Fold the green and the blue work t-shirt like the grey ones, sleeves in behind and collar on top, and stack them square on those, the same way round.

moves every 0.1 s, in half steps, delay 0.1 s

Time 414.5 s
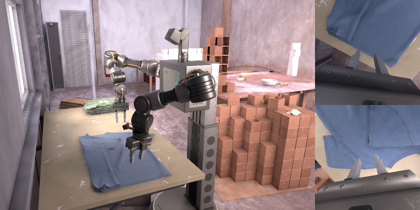C516 R445640632502598482401499488038e419541691 L480640505484597517575501566041e545548475

R566516490506500500500e500504424 L546510521
R560514490506500500500 L542508520499500497500
R537508495 L526504511
R513502500 L507500504
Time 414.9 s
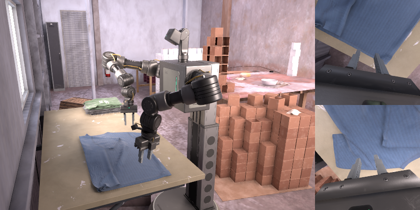C516 R457643630501599486401500487038e419542677 L488641508486598516576500565041e549549475

hold
hold
L500500500
hold
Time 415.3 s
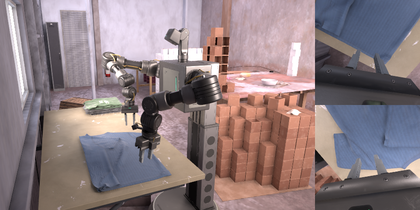C516 R457643630502599486401500487038e419542677 L488641509486598516576500565041e549549475

R501500498
R501500498 L502500501
L500500500
hold
